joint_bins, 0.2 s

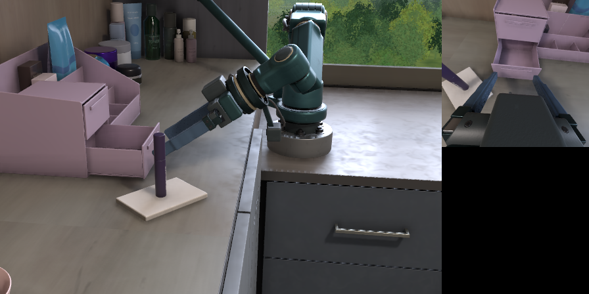R joints -43 54 62 -58 74 111, 438 122 47, 58 -58 -58, -70 -71 0, 80. Camera 889 829 369, -58 -73 -37, -79 62 1

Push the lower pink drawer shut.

136 131 123 126 123 122 255
